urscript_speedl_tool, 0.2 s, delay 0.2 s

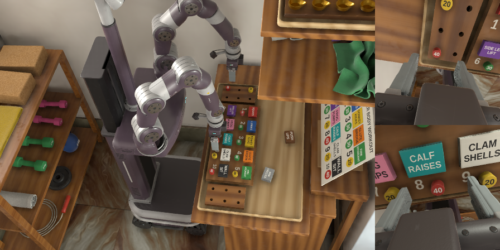R -35 1610 1070, -1 100 -1, -16 -1 -99, 94. L 57 1525 1369, -1 100 -1, -17 -1 -99, 60. Base. Camera 2443, -8 81 58, 99 10 0

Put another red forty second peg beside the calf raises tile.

speedl(in_tool([0.030, 0.066, -0.180, 0.03, -0.02, -0.74]), a=5) # right
rq_move(1) # right
speedl(in_tool([0.000, 0.000, 0.000, 0.00, 0.00, 0.00]), a=5) # left
rq_move(92) # left
set_base([0.000, 0.000, 0.00])
